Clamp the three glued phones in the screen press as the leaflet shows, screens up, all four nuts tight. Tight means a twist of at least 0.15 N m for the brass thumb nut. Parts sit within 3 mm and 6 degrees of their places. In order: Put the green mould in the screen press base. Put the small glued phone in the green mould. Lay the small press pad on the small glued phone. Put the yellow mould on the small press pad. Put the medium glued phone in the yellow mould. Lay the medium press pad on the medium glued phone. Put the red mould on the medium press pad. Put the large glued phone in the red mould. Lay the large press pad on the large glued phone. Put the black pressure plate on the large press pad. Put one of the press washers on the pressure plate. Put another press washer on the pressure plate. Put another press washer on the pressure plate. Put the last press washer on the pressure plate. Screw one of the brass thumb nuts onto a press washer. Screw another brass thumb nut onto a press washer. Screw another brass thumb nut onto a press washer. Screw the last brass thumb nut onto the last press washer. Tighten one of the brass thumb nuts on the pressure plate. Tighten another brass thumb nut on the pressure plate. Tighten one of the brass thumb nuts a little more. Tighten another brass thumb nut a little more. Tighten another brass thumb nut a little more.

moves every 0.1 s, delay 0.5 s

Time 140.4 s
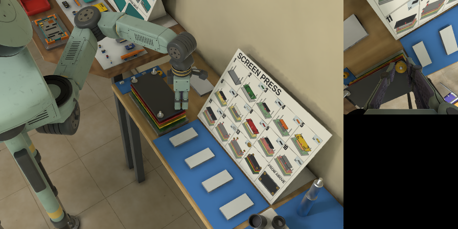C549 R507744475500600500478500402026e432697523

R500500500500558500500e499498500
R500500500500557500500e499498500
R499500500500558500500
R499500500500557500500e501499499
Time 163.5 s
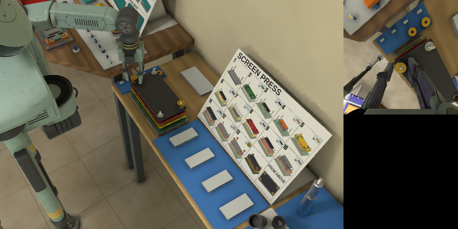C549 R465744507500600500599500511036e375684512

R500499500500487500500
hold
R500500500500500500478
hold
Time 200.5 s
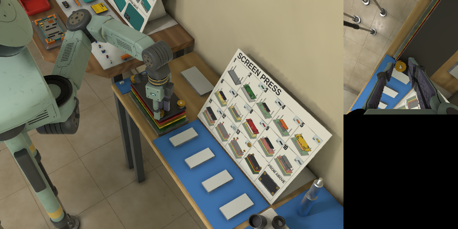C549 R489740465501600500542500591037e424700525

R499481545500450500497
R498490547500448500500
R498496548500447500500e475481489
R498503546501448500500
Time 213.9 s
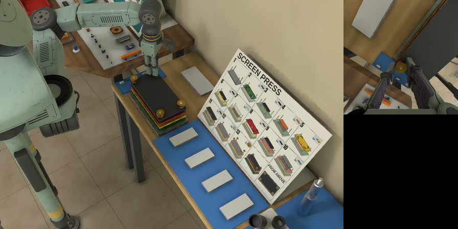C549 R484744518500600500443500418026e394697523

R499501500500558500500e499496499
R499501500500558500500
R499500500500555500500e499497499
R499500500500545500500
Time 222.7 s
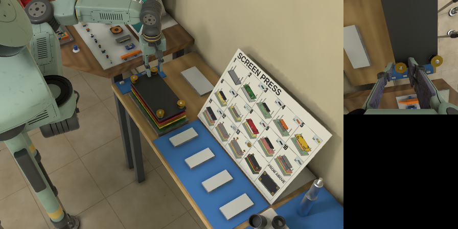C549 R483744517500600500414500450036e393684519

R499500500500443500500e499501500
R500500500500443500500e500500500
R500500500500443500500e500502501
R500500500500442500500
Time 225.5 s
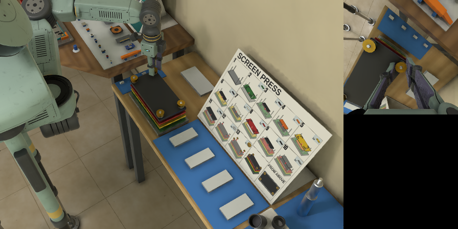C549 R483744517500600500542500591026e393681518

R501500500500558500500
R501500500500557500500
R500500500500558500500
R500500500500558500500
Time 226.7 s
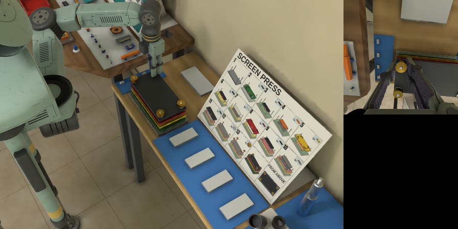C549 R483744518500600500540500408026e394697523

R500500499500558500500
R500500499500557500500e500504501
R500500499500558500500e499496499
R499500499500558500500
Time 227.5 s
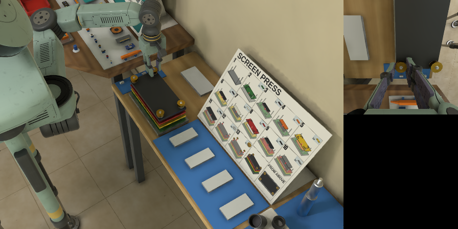C549 R484744518500600500405500469026e394697523

R500500500500555500500
R500500500500545500500
R500500500500531500515
R500500500500507500510
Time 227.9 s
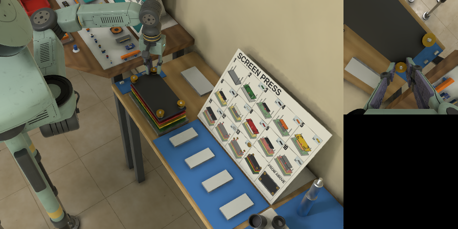C549 R484744517500600500414500551026e394697523

R500500500500483500500
R500500500500462500500
R500500500500448500500
R500500500500442500500
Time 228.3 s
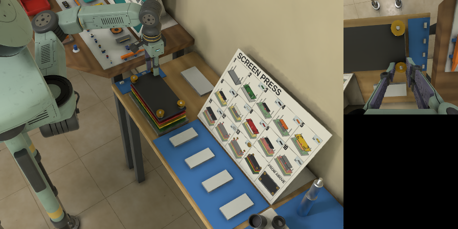C549 R484744517500600500469500595026e395702524

R500500500500442500500
R499500500500443500500e496482495
R499500500500443500500
R500500500500442500500
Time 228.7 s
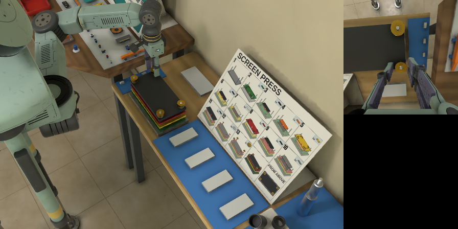C549 R484744517500600500442500581036e395699523

R500500500500442499500
R500500500500443499500
R500499500500443500500
R500499500500442500500e500493498
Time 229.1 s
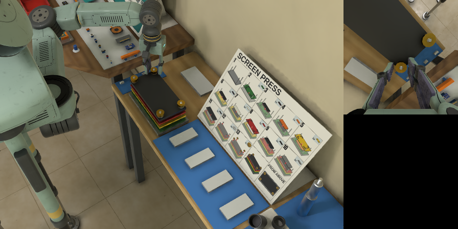C549 R484744517500600500402500521036e394694522

R500500500500443500500
R500500500500442500500e500500500
R500500500500443500500e500503501
R501500500500442499500e499501500
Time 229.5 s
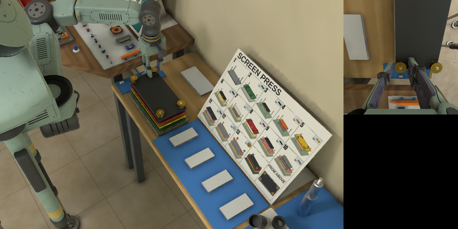C549 R483744517500600500426500433036e393684519

R500500500500442500500e500503501
R500500500500442500500
R500500500500443500500e500502501
R500500500500442500500e500499500
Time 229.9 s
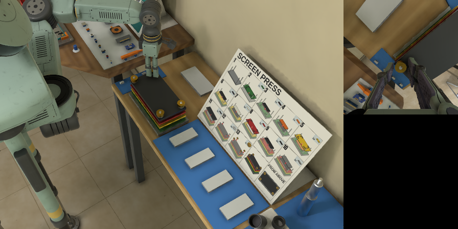C549 R483744517500600500489500401036e393683519

R500500500500442500500e500503501
R500500500500442500500e500500500
R500500500500442500500e500498499
R500500500500442500500e500500500
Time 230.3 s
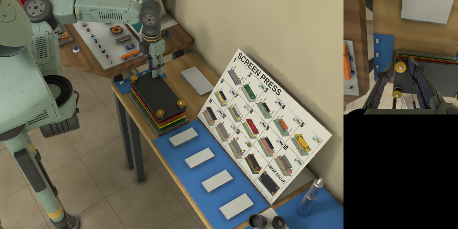C549 R483744518500600500574500433036e393684519

R500500500500443500500
R500500500500443500500e500489496
R500500500500445500500
R500500500500465500500
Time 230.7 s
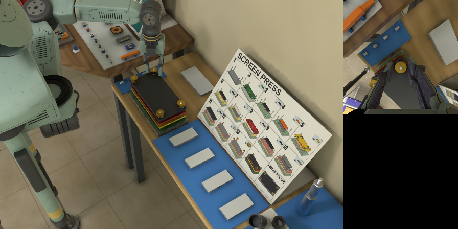C549 R483744517500600500599500510036e393684519

hold
hold
R500500500500500500479
hold
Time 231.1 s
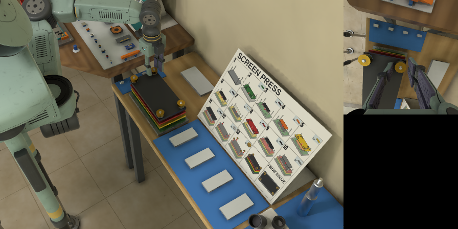C549 R483744517500600500559500581036e393680517

hold
hold
hold
hold
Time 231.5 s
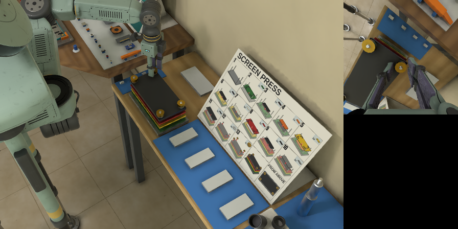C549 R483744517500600500542500591036e393679517

hold
hold
R500500500500523500500
R500500500500546500500
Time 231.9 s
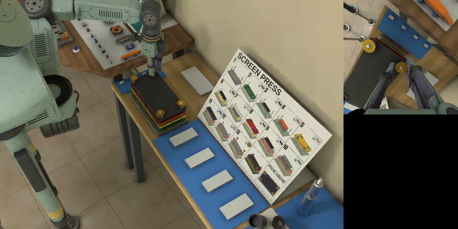C549 R483744517500600500542500591026e393679517

R500500500500557500500
R500500500500557500500
R500500500500558500500
R501500500500557500500e501522507
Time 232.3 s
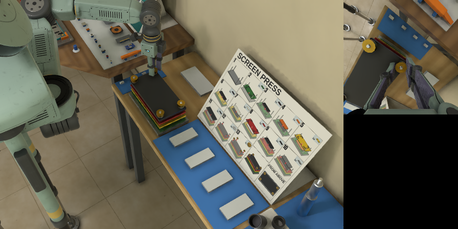C549 R483744517500600500544500590026e393680517

R501500500499559500500
R501500500499559500500
R501500500500557500500
R501500500500557500500
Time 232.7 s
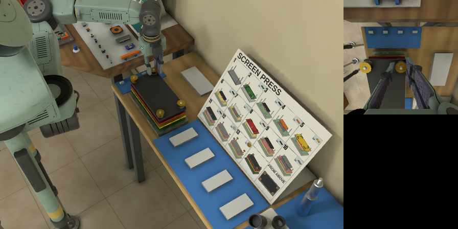C549 R483744517500600500595500530026e393687520

R501500499500557500500
R501500499500557500500e500499500
R501500499500558500500
R500500499500559500500e499500500
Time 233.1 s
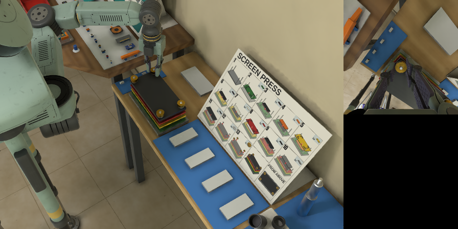C549 R483744517500600500586500448026e394695523

R500500499500557500500e499496499
R500500499500557500500
R500500499500558500500
R500500499500559500500e499497499
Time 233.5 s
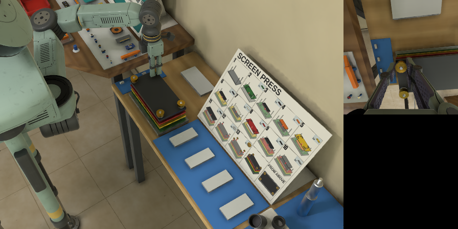C549 R483744518500600500519500402026e394698523

R500500499500557500500
R499500499500557500500e500501500
R499500499500558500500e499496499
R499500499500559500500e499496499
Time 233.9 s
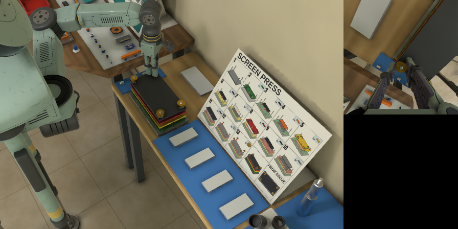C549 R483744518500600500440500420026e395699523

R499500499500557500500
R499500500500558500500e500497499
R499500500500558500500
R499500500500555500500
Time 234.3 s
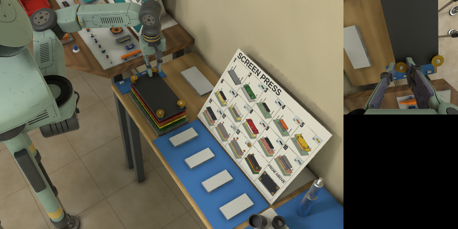C549 R484744517500600500400500490026e394697523

R499500500500546501500e502508502
R500500500500533500500
R500500500500518500500
hold
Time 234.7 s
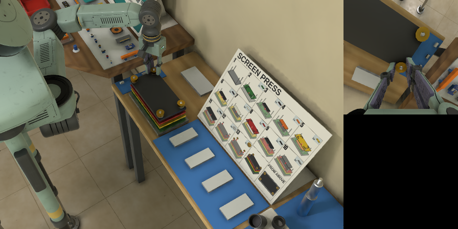C549 R484744517500600500427500568026e394697523

hold
hold
hold
hold
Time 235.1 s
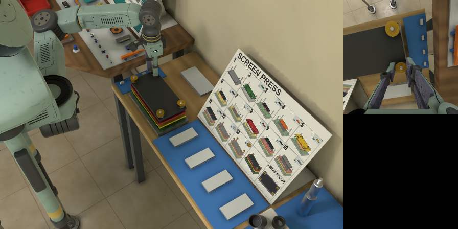C549 R483744517500600500477500597026e395700524

hold
hold
hold
R500500500500500500515
R500500500500500500511
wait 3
R500496500500493500500
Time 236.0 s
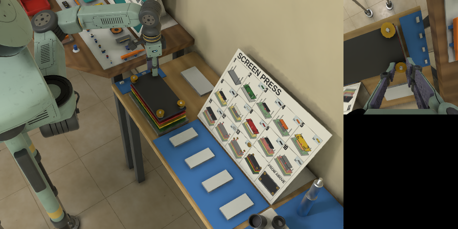C549 R483744517500600500479500598026e395700524

R500490500500482500500
R500484500500467500500
R500482500500454500500
R500485499500447500500
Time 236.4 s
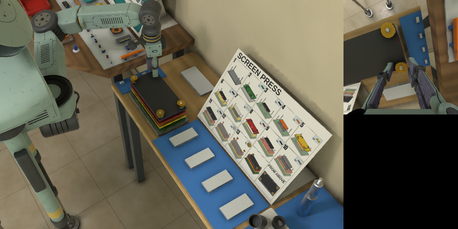C549 R483744517500600500479500598037e395700524

R500489496500444500500
R501493489500443500500e499474492
R502495479500443500500e500471490
R504497470500443500500e503470489
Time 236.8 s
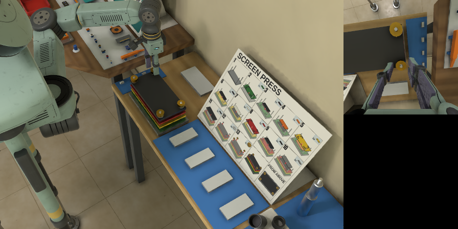C549 R484740517500600500448500585037e394694522

R505499462499444500500e505469488
R506500457499445500500e509479493
R506500456500448500500e513489498
R506500457500450499500e514495501
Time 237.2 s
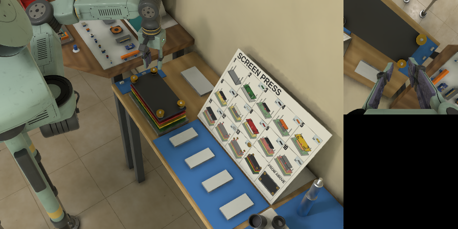C549 R484735514500600501402500521037e394683519

R506500456499450499500e517491498
R505499457499451500500e518489497
R505499458499450500500e521493499
R506500460500449500500e524501504
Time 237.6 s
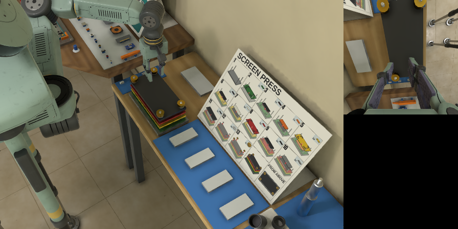C549 R485735500499600500412500453037e396675516

R505501466499448500500e526514509
R504502472499447500500e526525514
R502504481500446499500e523530515
R501506490500445500500e517525511
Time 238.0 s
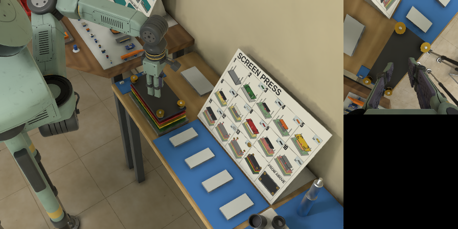C549 R487735480500600500473500404037e405670515

R501510495499443500500e508513505
R501513499500444500500e503506502
R500515500500443500500e502509503
R500514500500444500500e500505502
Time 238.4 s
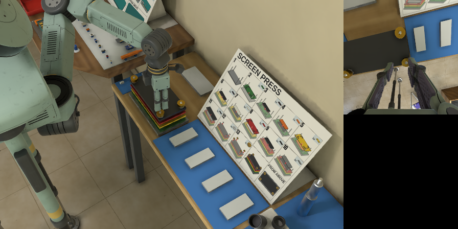C549 R489735466500600500547500411037e416678519

R500510500500452500500e498494498
R500507501500462500478
R500503501500478500500
R500501500500492500500
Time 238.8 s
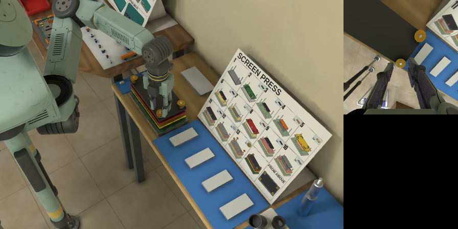C549 R489740464500600500596500474037e419683521

hold
R501500500
hold
hold
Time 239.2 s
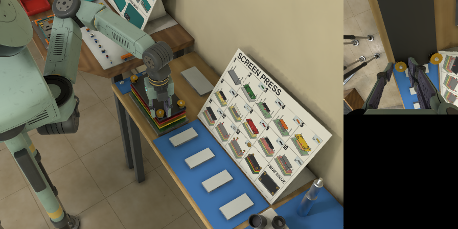C549 R489744464500600500593500535036e418680520

R501500500500516500500
R501500500500539500500
R501500500500554500500
R501500500499557500500e508529509
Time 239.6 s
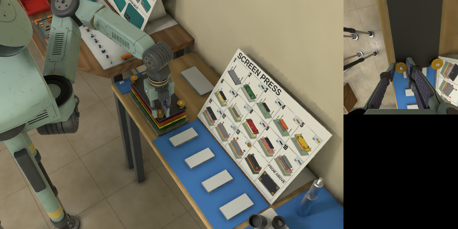C549 R489744464500600500592500539026e418680520

R501500499499558500500
R501500499499559500500
R500500499500558500500
R500500499500559500500e505512502
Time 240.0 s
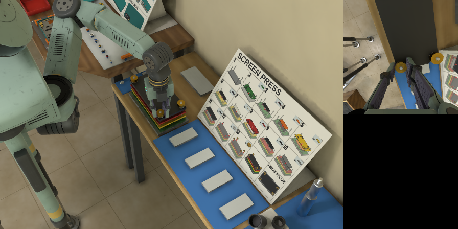C549 R489744464500600500599500514026e419683521

R500500499499559500500e502507501
R500500499499559500500e499500500
R500500499500559500500e500503501
R500500499500559500500e499498500
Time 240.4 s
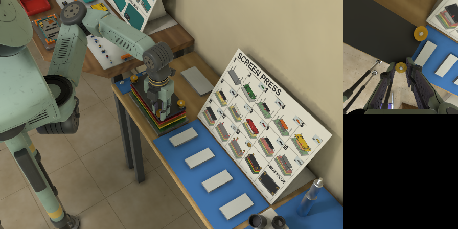C549 R489744465500600500571500429026e423696524

R499500499500559500500e501503500
R499500499500559500500e499500500
R499500499500558501500e501503501
R499500500500558501500e500499500
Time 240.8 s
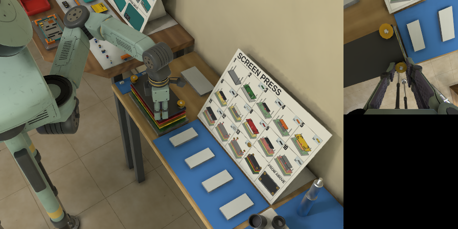C549 R489744465500600500495500400026e423697525

R499500500500559501500e500499500
R499500500500559501500e499497500
R499500500500557501500e501500500
R499500500500557500500e500504501
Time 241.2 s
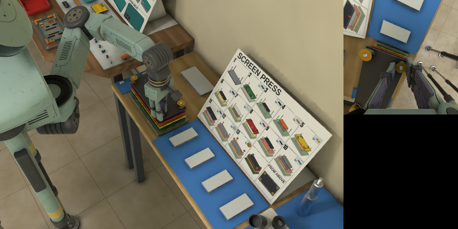C549 R489744465500600500422500437026e423698525

R499500500500559500500e500501500
R499500500501558500500e501501500
R499500500501559500500e500497499
R499500500500558501500e501500500
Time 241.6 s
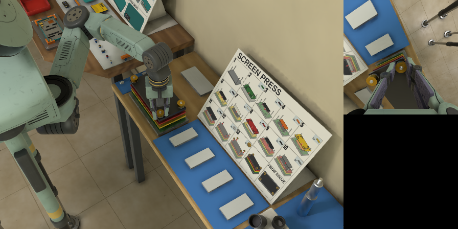C549 R489744464500600500401500516026e423697525

R500500501500557501500e500498500
R500500501501557500500
R500500501501550500500e504511502
R500500500500538500500
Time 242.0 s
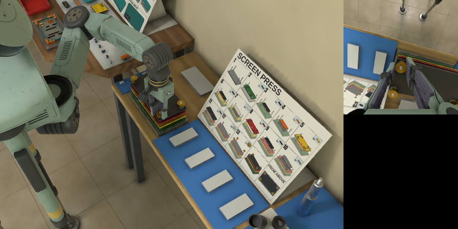C549 R489744464501600500447500585026e423698525

R500500500500522500500
R500500500500509500500
hold
hold
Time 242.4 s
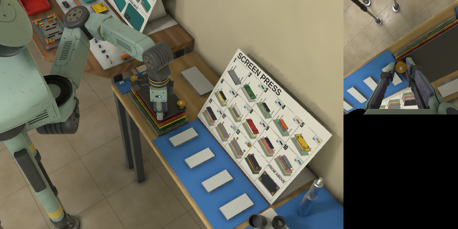C549 R489744464500600500526500597026e424700525

R500500500500500500515
R500500500500500500511
hold
hold
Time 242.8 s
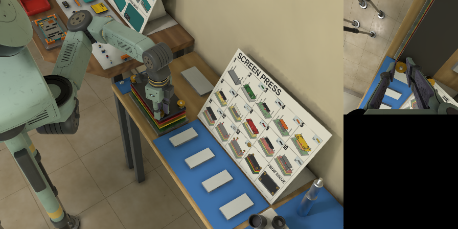C549 R489744464500600500551500586026e425702525

R500498500500497500500
R500492500500486500500
R500486500500473500500
R500483500500458500500
